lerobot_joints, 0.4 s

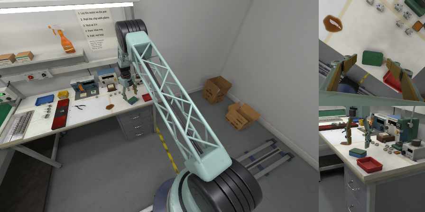R joints -6 65 71 0 44 -23, 989 105 79, 0 0 -100, 49 -87 0, 120. Torso joints 228. Camera 53 179 896, 62 -26 -74, -39 -92 0
{"j1.pos": -6.3, "j2.pos": 65.3, "j3.pos": 71.1, "j4.pos": -0.2, "j5.pos": 43.9, "j6.pos": -22.7, "grip.pos": 68, "t1.pos": 227.7}

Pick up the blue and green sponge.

{"j1.pos": -6.0, "j2.pos": 66.0, "j3.pos": 71.7, "j4.pos": -0.1, "j5.pos": 42.3, "j6.pos": -23.0, "grip.pos": 61, "t1.pos": 227.6}
